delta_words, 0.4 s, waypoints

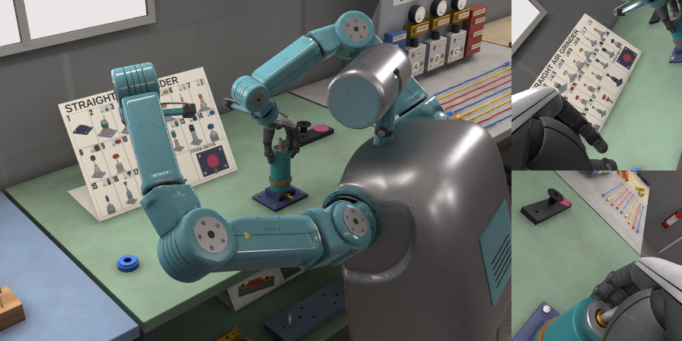R 54 735 1432, 0 100 0, 78 0 63, 44, tips 16 17 125, 24 76 125, 6 76 125. L -204 569 1082, 0 100 0, 19 0 -98, 3, tips 15 -34 124, 16 -60 126, 6 -44 74. Base. Camera 861, -1 48 88, 100 1 0

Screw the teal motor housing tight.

R up 2 ccw 5 open 4t500499500i500501500m500503500 L right 0 open 1t501500500i500500500m500500500 B500500500
